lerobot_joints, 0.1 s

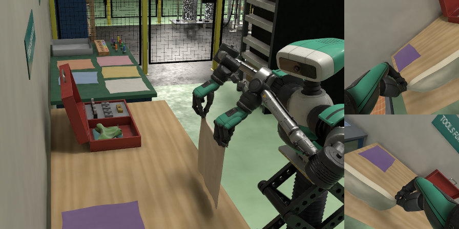R joints 128 52 -90 124 -97 88 -108, 443 -115 299, 0 -1 -100, 100 0 0, 0, tips 16 41 125, 26 49 125, 6 49 125, -10 43 56, -22 42 51. L joints 101 49 -63 124 72 -102 67, 448 122 296, -1 0 -100, -100 1 1, 0, tips 14 -39 125, 22 -48 125, 8 -49 124, -10 -43 56, -22 -42 51. Torso joints 233. Base. Camera 956 1262 951, -25 -88 -41, -96 26 2
{"right_j1.pos": 128.0, "right_j2.pos": 52.1, "right_j3.pos": -90.5, "right_j4.pos": 124.2, "right_j5.pos": -96.9, "right_j6.pos": 87.7, "right_j7.pos": -107.8, "right_grip.pos": 0, "right_thumb_x.pos": 15.7, "right_thumb_y.pos": 41.0, "right_thumb_z.pos": 124.8, "right_index_x.pos": 26.2, "right_index_y.pos": 48.7, "right_index_z.pos": 125.1, "right_middle_x.pos": 5.9, "right_middle_y.pos": 49.2, "right_middle_z.pos": 125.4, "right_ring_x.pos": -10.0, "right_ring_y.pos": 43.1, "right_ring_z.pos": 55.7, "right_little_x.pos": -21.9, "right_little_y.pos": 41.8, "right_little_z.pos": 50.6, "left_j1.pos": 100.6, "left_j2.pos": 48.7, "left_j3.pos": -62.5, "left_j4.pos": 123.5, "left_j5.pos": 72.2, "left_j6.pos": -101.9, "left_j7.pos": 67.1, "left_grip.pos": 0, "left_thumb_x.pos": 13.9, "left_thumb_y.pos": -38.9, "left_thumb_z.pos": 125.3, "left_index_x.pos": 21.9, "left_index_y.pos": -47.6, "left_index_z.pos": 124.8, "left_middle_x.pos": 7.6, "left_middle_y.pos": -48.9, "left_middle_z.pos": 124.4, "left_ring_x.pos": -10.2, "left_ring_y.pos": -43.3, "left_ring_z.pos": 55.8, "left_little_x.pos": -21.8, "left_little_y.pos": -41.5, "left_little_z.pos": 51.0, "t1.pos": 233.2, "forward.pos": 0.0, "left.pos": 0.0, "turn_left.pos": 0.0}

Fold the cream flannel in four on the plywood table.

{"right_j1.pos": 127.9, "right_j2.pos": 52.1, "right_j3.pos": -90.5, "right_j4.pos": 124.1, "right_j5.pos": -96.9, "right_j6.pos": 87.7, "right_j7.pos": -107.9, "right_grip.pos": 0, "right_thumb_x.pos": 19.2, "right_thumb_y.pos": 74.1, "right_thumb_z.pos": 107.8, "right_index_x.pos": 18.5, "right_index_y.pos": 33.9, "right_index_z.pos": 117.9, "right_middle_x.pos": 4.6, "right_middle_y.pos": 34.2, "right_middle_z.pos": 116.3, "right_ring_x.pos": -10.0, "right_ring_y.pos": 42.7, "right_ring_z.pos": 55.7, "right_little_x.pos": -21.2, "right_little_y.pos": 41.0, "right_little_z.pos": 51.2, "left_j1.pos": 100.6, "left_j2.pos": 48.7, "left_j3.pos": -62.6, "left_j4.pos": 123.4, "left_j5.pos": 72.1, "left_j6.pos": -101.9, "left_j7.pos": 67.0, "left_grip.pos": 0, "left_thumb_x.pos": 18.8, "left_thumb_y.pos": -73.3, "left_thumb_z.pos": 108.5, "left_index_x.pos": 19.0, "left_index_y.pos": -33.0, "left_index_z.pos": 118.5, "left_middle_x.pos": 4.1, "left_middle_y.pos": -36.1, "left_middle_z.pos": 116.7, "left_ring_x.pos": -10.3, "left_ring_y.pos": -43.6, "left_ring_z.pos": 55.6, "left_little_x.pos": -21.3, "left_little_y.pos": -41.4, "left_little_z.pos": 51.2, "t1.pos": 233.2, "forward.pos": 0.2, "left.pos": -50.8, "turn_left.pos": 0.0}
